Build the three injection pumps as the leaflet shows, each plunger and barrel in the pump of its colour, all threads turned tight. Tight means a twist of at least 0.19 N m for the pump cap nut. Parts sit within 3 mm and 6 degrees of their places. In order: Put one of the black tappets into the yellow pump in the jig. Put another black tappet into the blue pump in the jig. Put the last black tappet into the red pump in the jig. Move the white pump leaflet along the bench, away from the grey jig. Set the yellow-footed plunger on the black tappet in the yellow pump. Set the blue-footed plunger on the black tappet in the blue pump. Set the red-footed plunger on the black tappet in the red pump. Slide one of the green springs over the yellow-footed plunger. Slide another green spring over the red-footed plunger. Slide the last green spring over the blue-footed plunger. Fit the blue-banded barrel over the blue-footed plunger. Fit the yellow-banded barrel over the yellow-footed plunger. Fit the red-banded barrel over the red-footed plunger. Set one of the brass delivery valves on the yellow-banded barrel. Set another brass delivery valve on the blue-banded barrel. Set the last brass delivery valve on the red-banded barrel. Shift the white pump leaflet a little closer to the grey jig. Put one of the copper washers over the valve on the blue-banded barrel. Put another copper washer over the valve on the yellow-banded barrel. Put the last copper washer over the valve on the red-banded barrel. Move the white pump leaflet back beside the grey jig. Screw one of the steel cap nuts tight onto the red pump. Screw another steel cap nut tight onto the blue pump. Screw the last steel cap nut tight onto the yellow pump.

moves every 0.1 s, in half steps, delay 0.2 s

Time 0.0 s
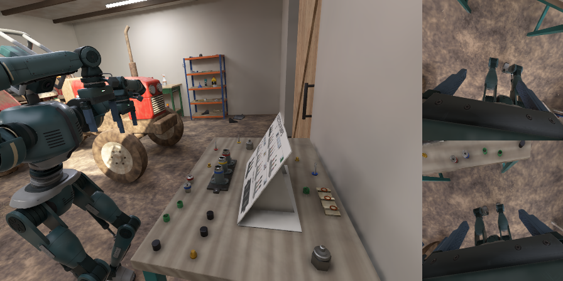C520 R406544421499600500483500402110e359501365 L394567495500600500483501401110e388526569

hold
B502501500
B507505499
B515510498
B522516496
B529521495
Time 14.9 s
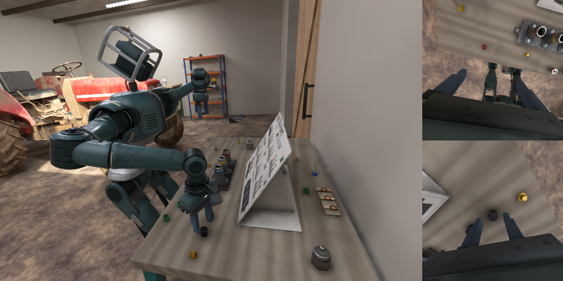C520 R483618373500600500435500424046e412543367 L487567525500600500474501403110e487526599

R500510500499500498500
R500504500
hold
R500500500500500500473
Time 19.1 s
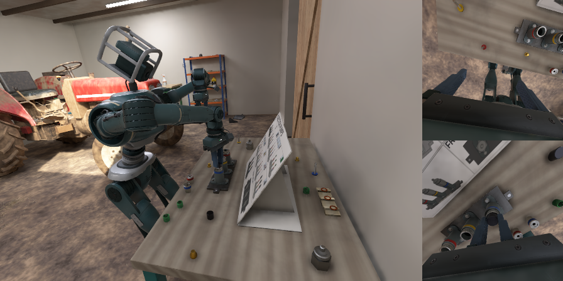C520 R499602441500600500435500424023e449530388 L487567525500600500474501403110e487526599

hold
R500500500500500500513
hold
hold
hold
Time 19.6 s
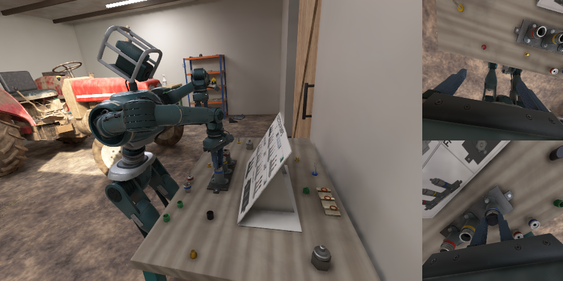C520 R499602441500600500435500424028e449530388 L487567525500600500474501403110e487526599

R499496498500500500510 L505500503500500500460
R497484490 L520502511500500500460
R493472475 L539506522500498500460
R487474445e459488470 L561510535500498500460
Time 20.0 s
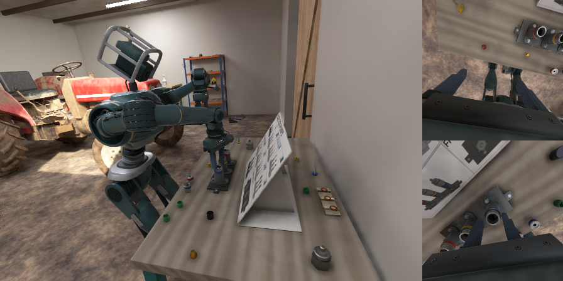C520 R499602441500600500435500424046e449530388 L488567526500600500474500403101e487527600

R482482420e443494460 L578514543500498500460
R478492406e436506455 L586518547500496500460
R477502401e434516456 L588524550499496498465
R477510401e436518462 L588530550
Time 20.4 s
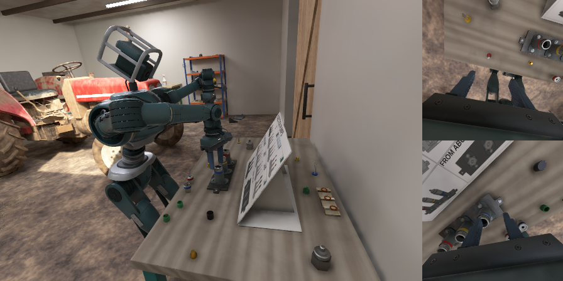C520 R496597428500600500435500424046e438529379 L501570534500600500476500403065e483533606

R477516403e439520467 L588536548502498499500
R480524404498500499500e443522472 L584544548502496499500
R481534408e452526478 L578552543
R482546420e462526483 L571564541499496498500
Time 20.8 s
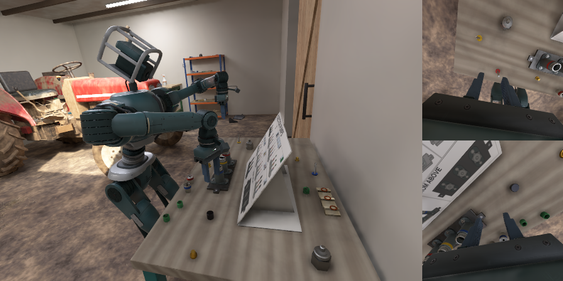C520 R491600404500600500435500424046e424533372 L522578546499600500479500402035e482537608

R486554435 L563574533
R492552465 L546586525499498498500
R497540488 L529584515499498498500
R499520498 L512568507
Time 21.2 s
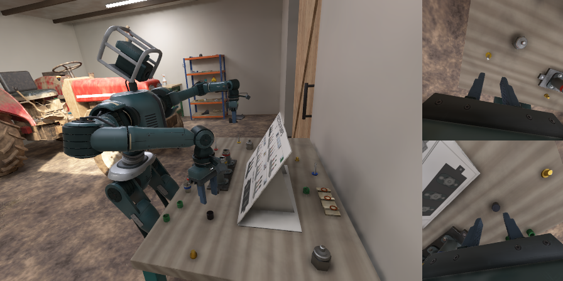C520 R488611391500600500435500424046e418538369 L535593553499600500481500402035e483543608

L504546501
L499522498
hold
hold
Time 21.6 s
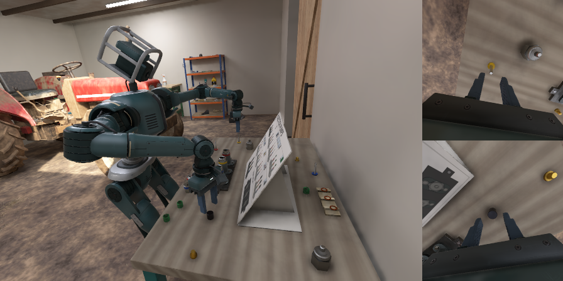C520 R488613391501600500435500424046e419539369 L537604554500600500481500402035e483546608

hold
hold
R501512502
R501522502
R500528500501502502500
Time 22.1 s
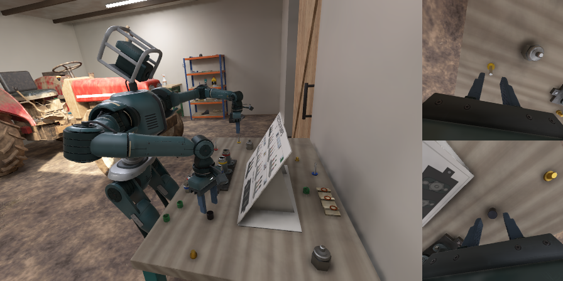C520 R488613391501600500435500424046e419540369 L537604554500600500481500402035e483546608

R500526500
R500524500
R500518500
R500510500
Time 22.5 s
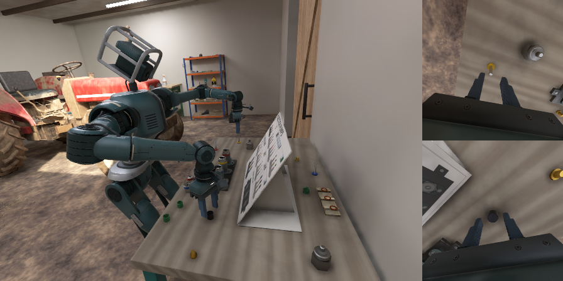C520 R488619391500600500435500424046e420541369 L537604554500600500481500402035e483546608

R500504500
hold
R500500500500500500473
hold
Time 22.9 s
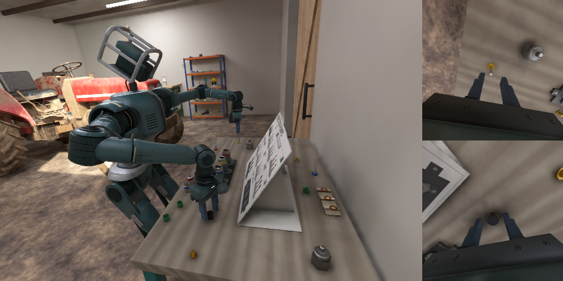C520 R488621391500600500435500424046e421542369 L537604554500600500481500402035e483546608

hold
hold
hold
hold
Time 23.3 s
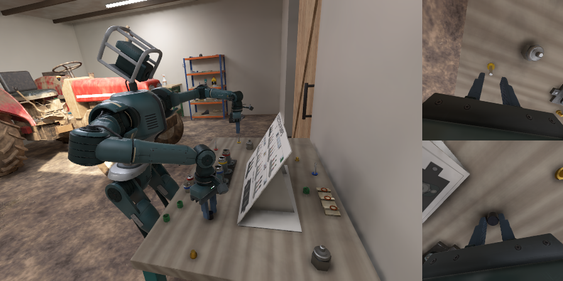C520 R488621391500600500435500424024e421542369 L537604554500600500482500402035e483546608

R500496500
R500482500
R501460504
R504438522
R510426545e510464508
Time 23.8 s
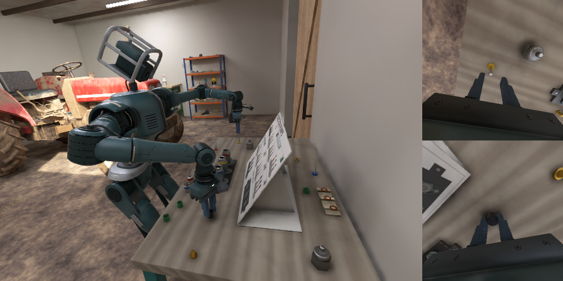C520 R488615392500600500435500424023e420541369 L537604554500600500481500402035e483546608

R518430566
R522440581
R523454591
R525462597
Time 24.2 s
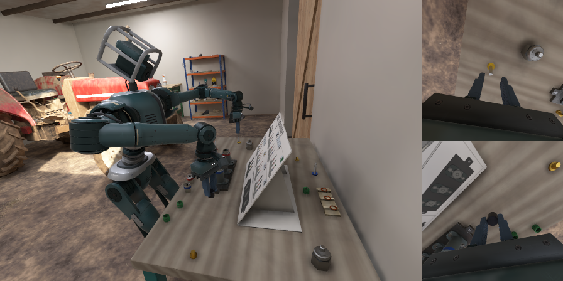C520 R492601406500600499435500424023e425534372 L537604554500600500482500402035e483546608

R525468599
R526474601e561472541
R526478603e563474547
R526482601e565478555
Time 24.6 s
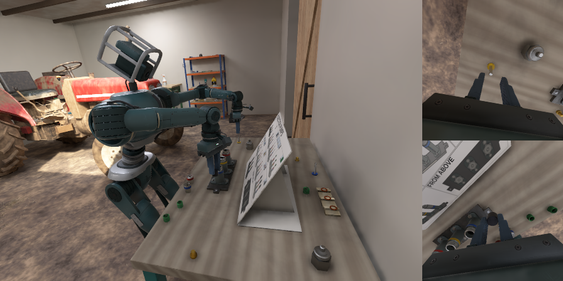C520 R497595428500600499435499424023e438528380 L537604554500600500481500402035e483546608

R524486601e564484559
R526488603502500499500e561486564
R527492605e560490568
R526494603e557494573
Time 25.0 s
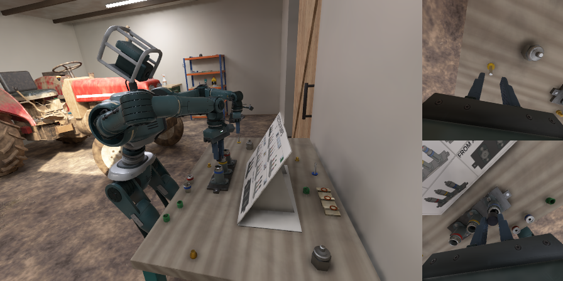C520 R501592447500600500435499424023e452524393 L537604554500600500481500402035e483546608

R526498601e552496577
R526500601
R525508599
R521516590
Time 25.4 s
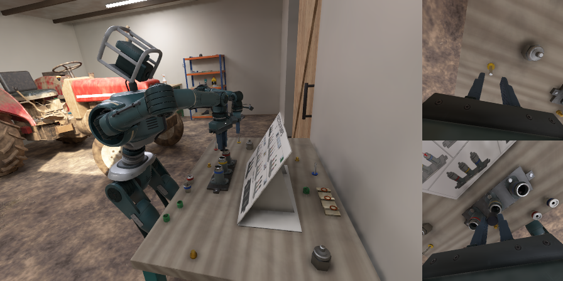C520 R508592472500600500435500424023e464524410 L537604554500600500481500402035e483546608

R514526560
R507532527
R504524505
hold
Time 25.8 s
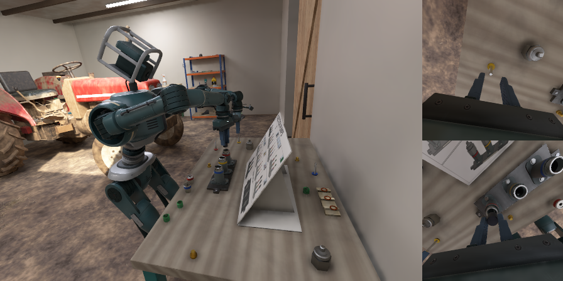C520 R510597482500600500435500424023e470527422 L537604554500600500481500402035e483546608

L501500502
hold
hold
hold
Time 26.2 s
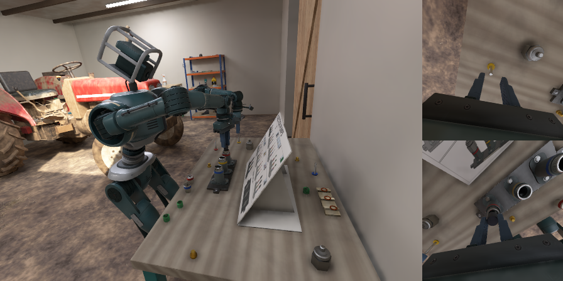C520 R510598482500600500435500424023e470528422 L537604554500600500481500402035e483546608

R498502499
R498506499
R499510498
R499512498
R499512498
R500512500
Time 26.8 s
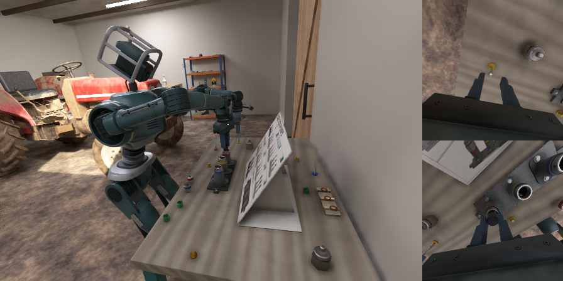C520 R510599482500600500435500424023e470529421 L537604554500600500482500402035e483546608

R500512500
R500510500
hold
hold
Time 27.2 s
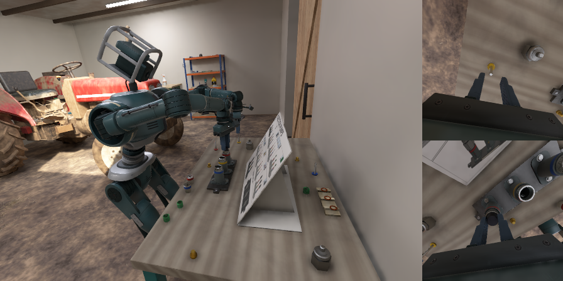C520 R510602482500600500435500424023e470530421 L537604554500600500481500402035e483546608

R498500501500500500513
hold
hold
hold
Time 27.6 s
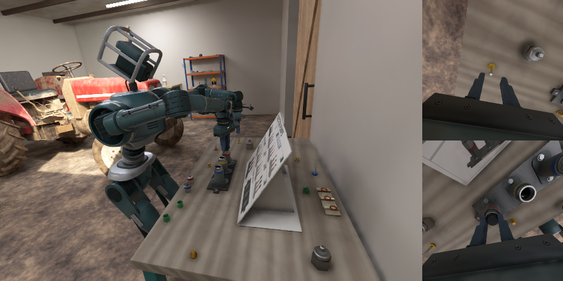C520 R510602482500600500435500424036e470530421 L537604554500600500481500402035e483546608

hold
R500490500
R499472498
R490454486
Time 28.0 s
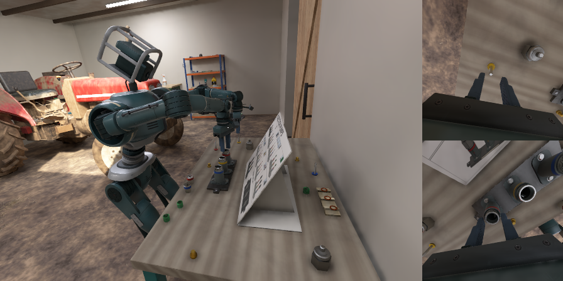C520 R510602482500600500435500424036e470530421 L537604554500600500481500402035e483546608

R477438471e475456468
R463438454
R450448439
R443466429
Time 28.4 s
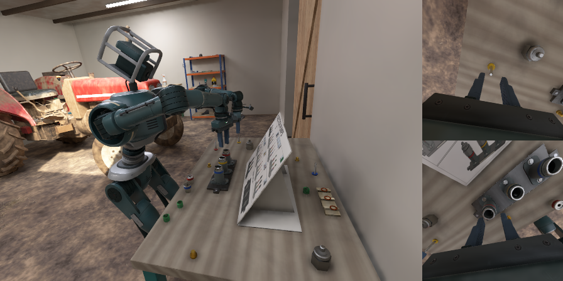C520 R506590476500600500435500424036e465522415 L537604554500600500481500402035e483546608

R440476425
R438484424
R438492424
R440498423e431500432
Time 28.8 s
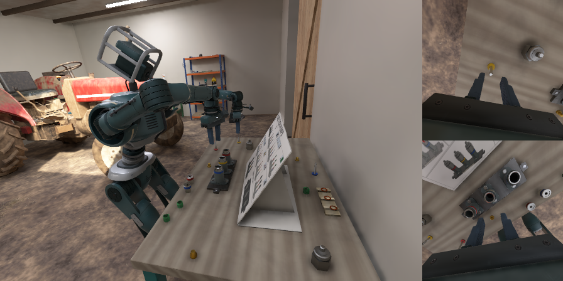C520 R493584461501600500435501424036e454519398 L537604554500600500481500402035e483546608

R442500425
R450502439
R463502456
R479502475
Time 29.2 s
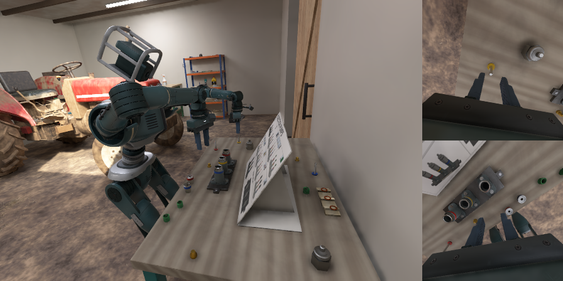C520 R482584447501600500435501424036e439520384 L537604554500600500481500402035e483546608

hold
hold
hold
B504498500
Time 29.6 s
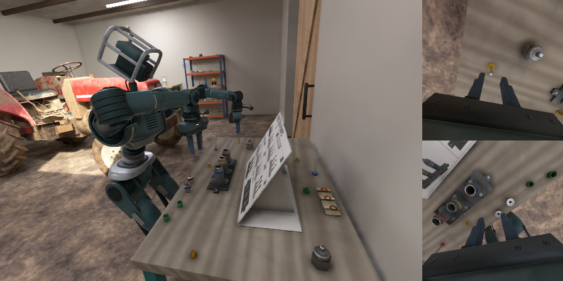C520 R478584442500600500435500424036e436521381 L537604554500600500482500402035e483546608

B516495500
B531490500
R505504496 B544486499
B552484499
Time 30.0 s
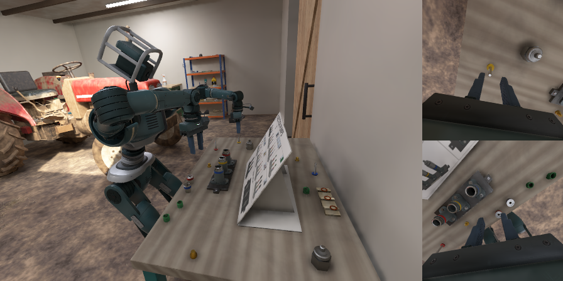C520 R481584440501600500435500424036e441521377 L540604552501600500481500402035e489546605

B553484500
B549485500
B539488500
B525492500
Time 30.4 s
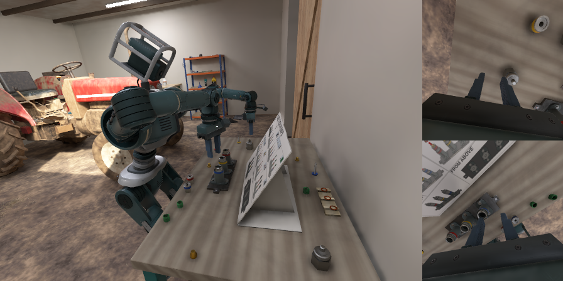C520 R501584427500600500435500424036e461521365 L560604540500600500481500402035e508546592

hold
hold
R497494503500502500519 B500500500
R502480499500510500500
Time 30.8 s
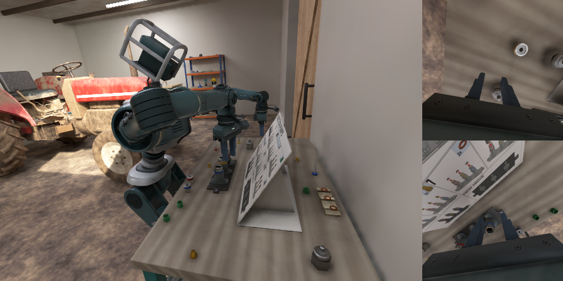C520 R509584422500600500435500424036e466521361 L568604534500600500481500402035e514546589

R508462498500520500500
R515436500500532500500
R525414501500542500500
R548414499500548500500e510456530
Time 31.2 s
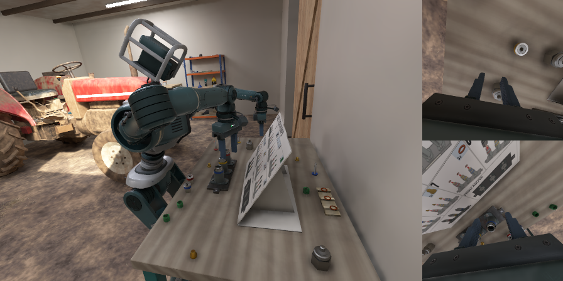C520 R510578422500600500427500432055e466518362 L568604534500600500481500402035e515546588

R566420498500550500500e521456540
R581432499500552500500e534464547
R591446498500552500500e541474553
R597458498499550498500
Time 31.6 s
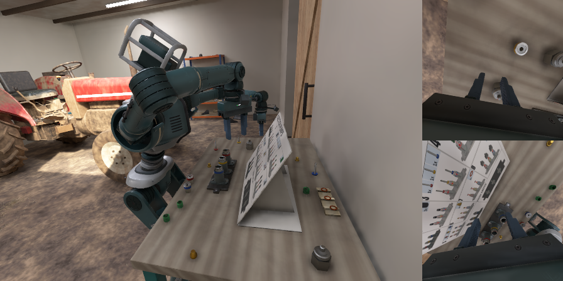C520 R524559422500600500406500466055e470509370 L568604534500600500481500402035e515546588

R601468497499550498500
R603478497499550498500
R597486498499548498500
R578494497499538498500
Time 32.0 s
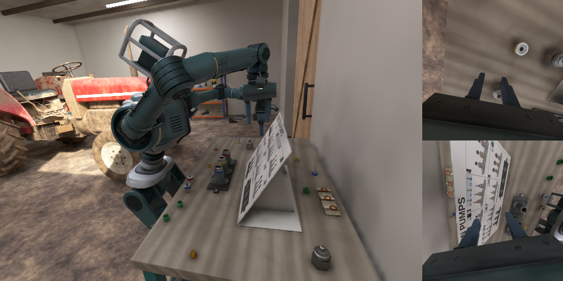C520 R542552422500600500400500499055e481507384 L568604534500600500481500402035e515546588

R553498498499526498500
R529500498
R510502499499504498500
hold
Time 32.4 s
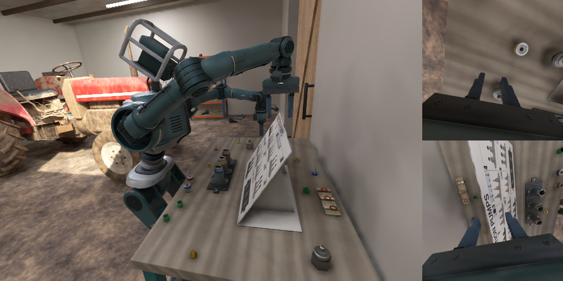C520 R557550422500600500403500524055e489509394 L568604534500600500481500402035e515546588

hold
R501512498
R503526497
R503542495501500502500
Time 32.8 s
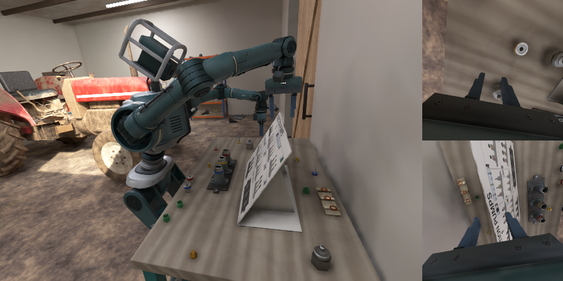C520 R557551421501600500403501525055e489509393 L568604534500600500481500402035e515546588

R501550496
R501546498e501510489
R500534500
R500528500
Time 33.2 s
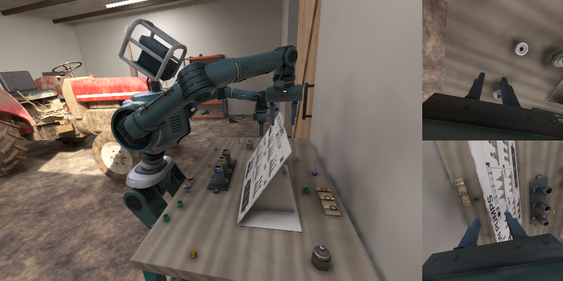C520 R558560421500600500403500525055e490513391 L568604534500600500481500402035e515546588

R500524500
R500514500
R500504500
hold
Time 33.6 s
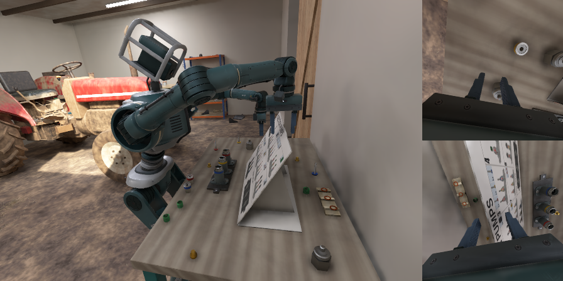C520 R558566421500600500403500525055e490514390 L568604534500600500481500402035e515546588

R500500500500500500471
hold
hold
hold
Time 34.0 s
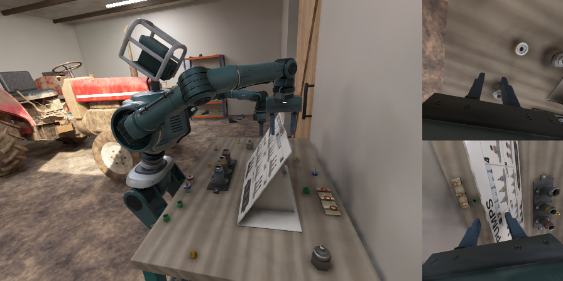C520 R558566421500600500403500525045e490514389 L568604534500600500481500402035e515546588

hold
hold
R490494503
R469484508500500500497
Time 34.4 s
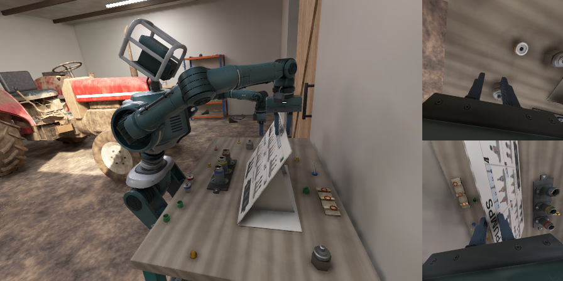C520 R557566421500600500403500525026e490514389 L568604534500600500481500402035e515546588

R452476513500500500494
R446476515
R446478515500500500497
R446480515
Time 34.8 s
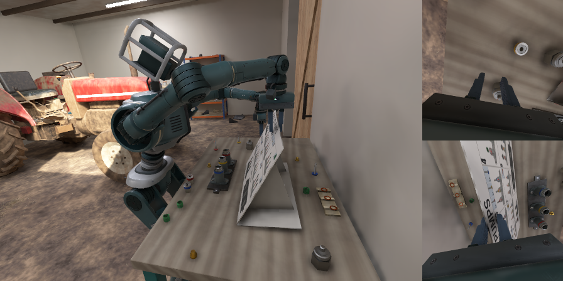C520 R548561423500600500403500525017e485510385 L568604534500600500481500402035e515546588

R445482513501500502497
R445486513e469480484
R444488515500500500497
R442490516
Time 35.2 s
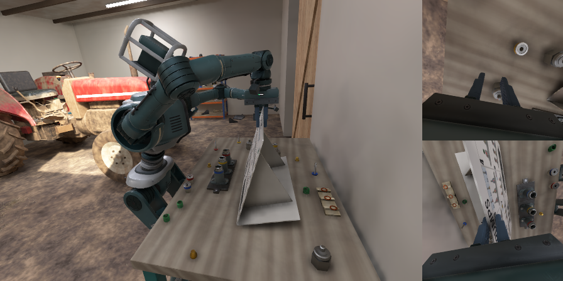C520 R536557426500600500403500525012e478506381 L568604534500600500481500402035e515546588

R442492516
R444496515
R458498512
R479500506501500502500
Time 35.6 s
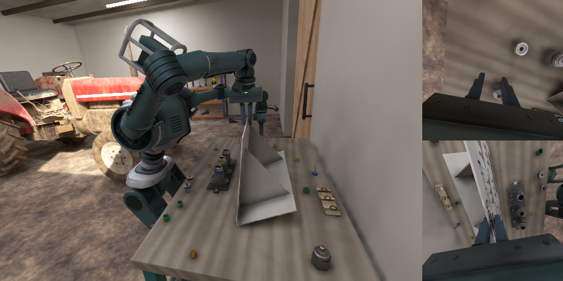C520 R525556429501600500403501525012e472504377 L568604534500600500481500402035e515546588

R494500502501500502503
hold
R502500499500500500485
hold
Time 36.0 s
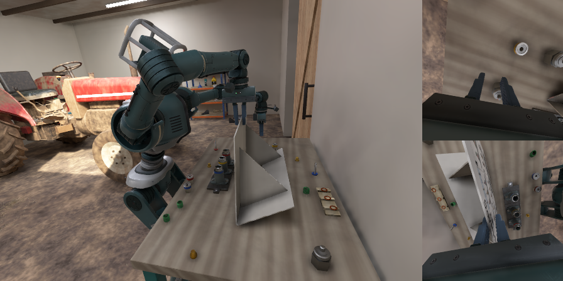C520 R522556430500600500403500525015e471503376 L568604534500600500481500402035e515546588

hold
hold
R500492500
R500478500
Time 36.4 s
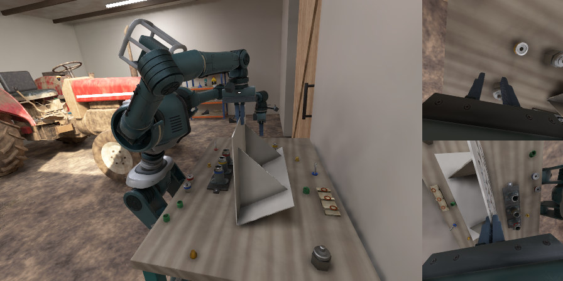C520 R522556430500600500403500524003e471503376 L568604534500600500481500402035e515546588

R500460500
R500446500
R500436500e490474517
R501434502
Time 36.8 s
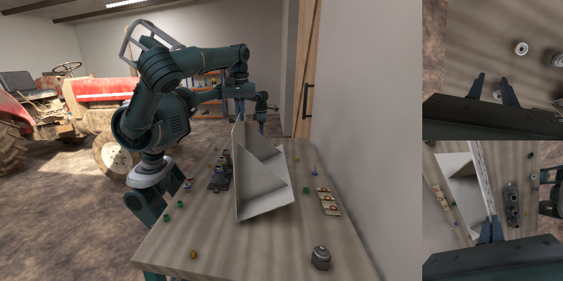C520 R522547429500600500403500524003e470501377 L568604534500600500481500402035e515546588

R501440502
R500454500
R500470500
hold
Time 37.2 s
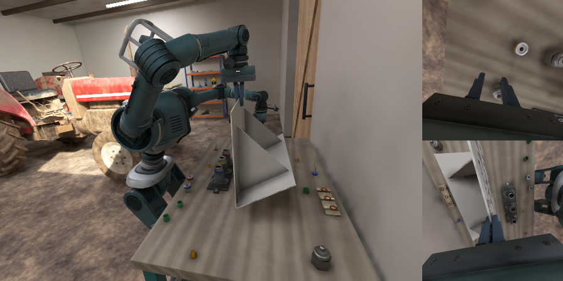C520 R523536429500600500403500525003e469497381 L568604534500600500481500402035e515546588

hold
hold
hold
R493498483
R486498464
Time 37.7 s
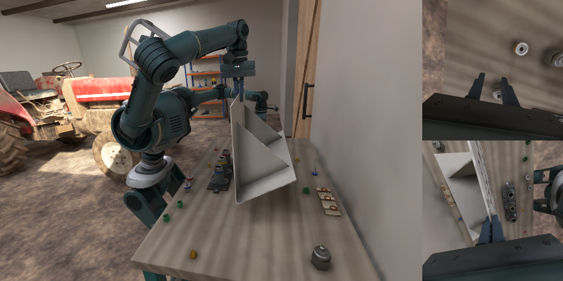C520 R523535430500600500403500525003e469497381 L568604534500600500481500402035e515546588

R476498442500502500500
R472498429e457514456
R468498422e450516454
R468496420e450520454
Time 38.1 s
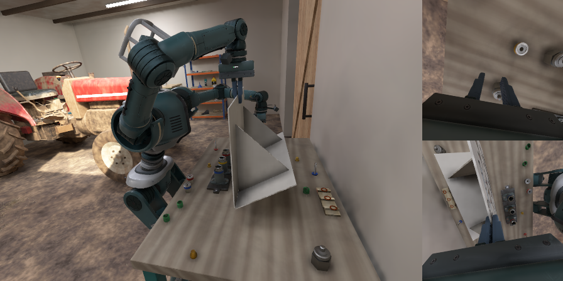C520 R519535421500600500403500525003e462499373 L568604534500600500481500402035e515546588

R468498420499502498500e452524455
R468498420e453528459
R468498422500502500500e455528465
R468498420e456530467
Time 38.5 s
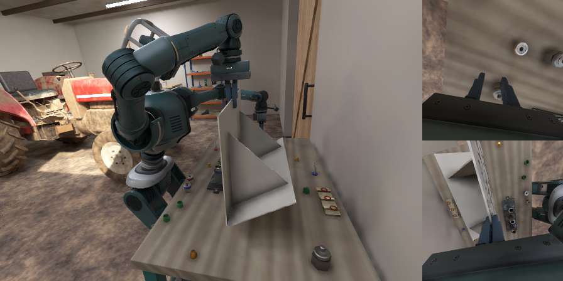C520 R511535401500600500403500526003e452505363 L568604534500600500481500402035e515546588

R468498420e453526471
R467498418e449518479
R468498420499502498500e451518480
R468498420e457524481
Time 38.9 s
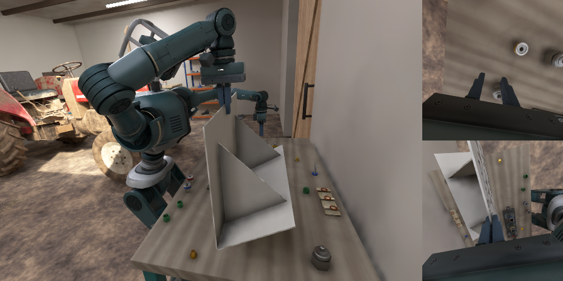C520 R504535384500600500404500526003e442510357 L568604534500600500481500402035e515546588

R468498420e457518487
R468500422500502500500e457508493
R473518433e462518490
R479540448
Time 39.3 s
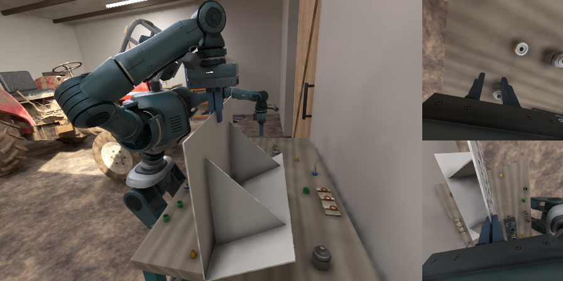C520 R498535367500600500404500527003e432514354 L568604534500600500481500402035e515546588

R488562470
R497572490
R500562500
R501544502
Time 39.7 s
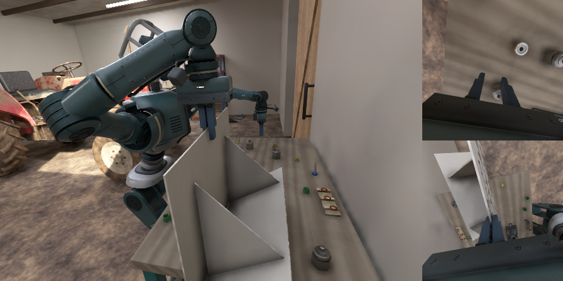C520 R495546359500600500404500528003e427523350 L568604534500600500481500402035e515546588

R501530502
R501522502500500500510
R500512500
hold
